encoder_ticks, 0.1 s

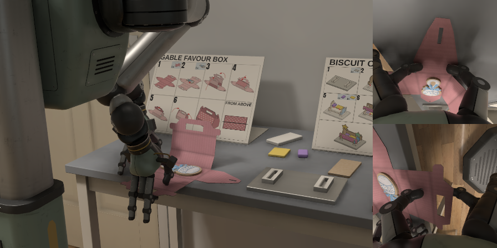R joints 89 -12 -138 127 -73 -38 59, 311 -89 758, 37 -12 -92, -92 8 -38, 38, tips 0 -31 129, 23 103 129, 0 26 131, -23 102 129. L joints 90 20 -125 99 -44 -1 -19, 469 37 763, -2 -21 -98, 100 -10 0, 44, tips 0 31 129, 23 -103 128, 0 -30 130, -23 -103 129. Torso joints 728. Base. Camera -686 -665 1261, 86 43 -27, 44 -90 -4
3063,1908,474,3494,1214,1620,2719,38,0,-31,129,23,103,129,0,26,131,-23,102,129,3076,2270,631,3173,1548,2035,1837,44,0,31,129,23,-103,128,0,-30,130,-23,-103,129,728,0,0,2048

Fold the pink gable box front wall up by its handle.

3094,1920,498,3523,1205,1640,2723,29,0,-25,129,23,102,130,0,21,131,-23,103,129,3069,2268,627,3168,1553,2031,1834,50,0,34,131,23,-102,129,0,-33,133,-23,-102,129,727,0,0,2048
